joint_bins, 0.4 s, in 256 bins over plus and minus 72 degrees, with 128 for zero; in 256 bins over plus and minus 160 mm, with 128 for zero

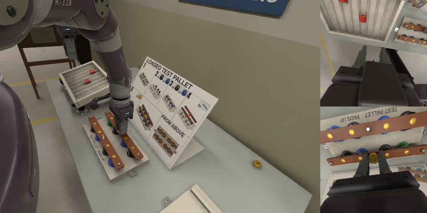R joints -44 54 28 66 1 33 42, 390 134 65, -1 0 -100, -2 100 0, 28. L joints 44 6 37 94 0 42 -44, 318 442 266, 1 0 -100, 0 -100 0, 40. Torso joints 853. Base. Camera 192 -302 514, 54 61 -57, 79 -60 11

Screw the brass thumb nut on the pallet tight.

128 128 128 128 128 127 153 1 128 128 128 128 128 128 128 109 128 128 128 128
